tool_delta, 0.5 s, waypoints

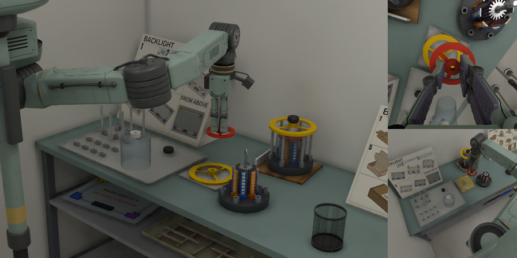R 87 645 1653, 0 100 1, -30 1 -95, 25. Camera 827, 1 37 93, 100 -2 0

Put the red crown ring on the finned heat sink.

R585579475499500480492
